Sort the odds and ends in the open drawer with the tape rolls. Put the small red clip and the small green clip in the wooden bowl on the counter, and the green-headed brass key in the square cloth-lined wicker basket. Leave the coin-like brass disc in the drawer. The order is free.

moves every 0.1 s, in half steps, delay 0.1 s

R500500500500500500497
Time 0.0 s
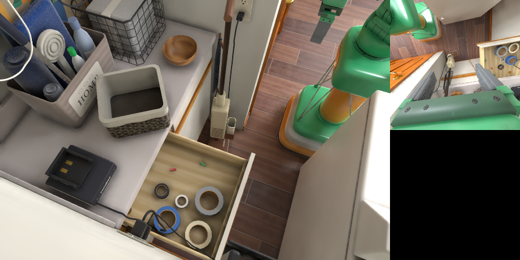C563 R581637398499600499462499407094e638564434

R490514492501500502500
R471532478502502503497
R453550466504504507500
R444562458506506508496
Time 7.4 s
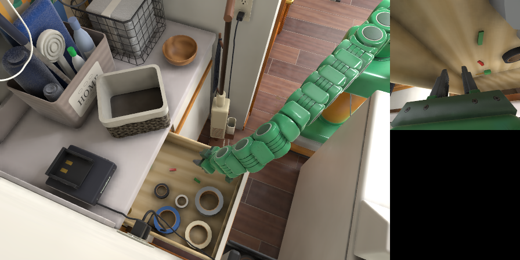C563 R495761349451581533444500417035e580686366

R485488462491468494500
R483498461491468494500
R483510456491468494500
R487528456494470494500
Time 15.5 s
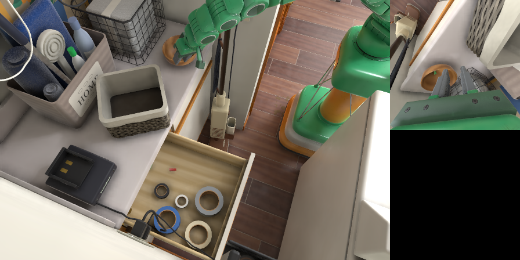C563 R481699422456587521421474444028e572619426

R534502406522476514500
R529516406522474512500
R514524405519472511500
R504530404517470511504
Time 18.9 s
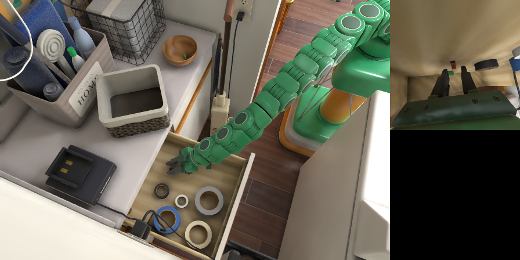C563 R465771343421561489514500401030e567701386

R500504500
R500502500500500500477
hold
hold
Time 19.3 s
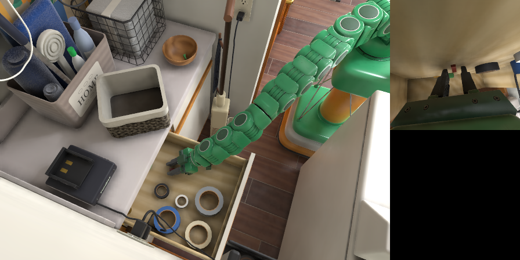C563 R465772343421561489514500401019e567702386

hold
hold
hold
R500482500
R501462502
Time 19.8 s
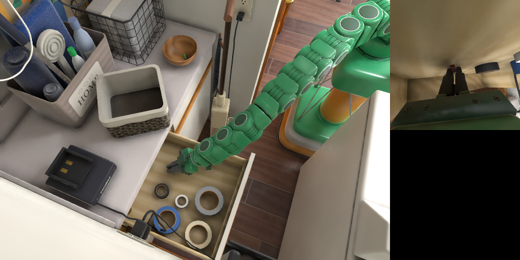C563 R465772343421561489514500401009e567701386

R503442505500504500500e506438491
R509430511502508499500
R516414521502514496500
R522406533502520496500
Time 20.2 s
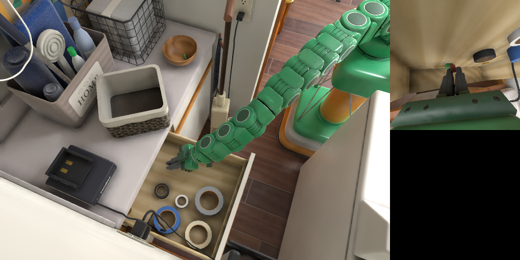C563 R466758344421561492510501401009e569685384

R528406546502524496500
R533414557502526496500
R534416569501528497500
R535424575501530497500
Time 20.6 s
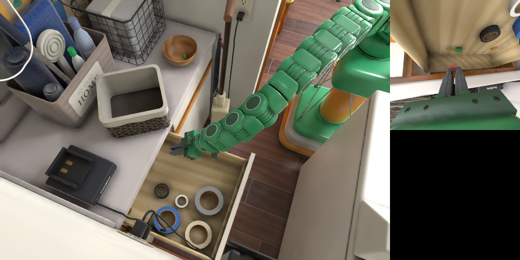C563 R472739355422562506493501400009e575663385

R533424582501534497500
R531434587499536496500
R524436590501534497500
R518440596501536497500
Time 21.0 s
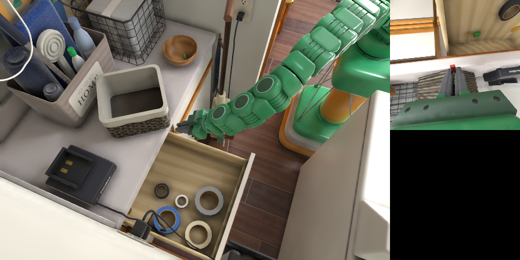C563 R479724372427564523470501405009e580647388

R513442599500536500500
R509444600500536500500
R502452602502536499500
R499454604500536500500
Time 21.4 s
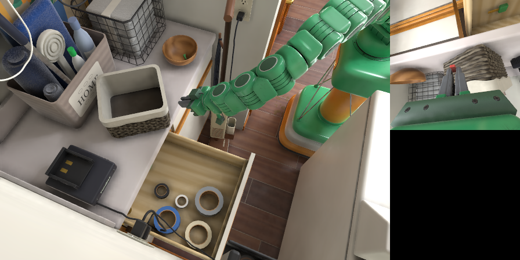C563 R482711393435564540447500415009e579637395

R497458608500536500500
R495460609500538500500
R492468608497538499500
R492478608497538499500
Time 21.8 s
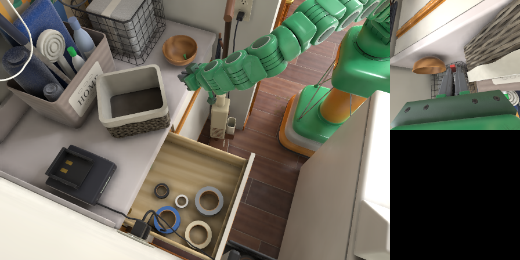C563 R481703416448565555427500432009e574633404

R492492611499538498500
R490502612501538497500
R487516607501538497500e447548533
R489530596502536499500
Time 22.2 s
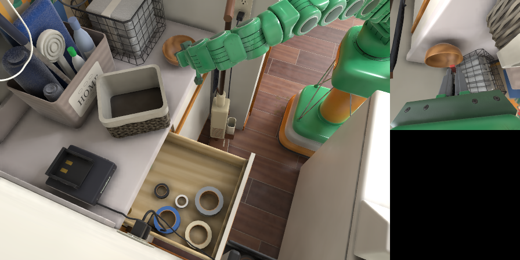C563 R479702440466567566411500455009e563639413

R491540573503530501500
R492544549504522499500
R496526522
hold
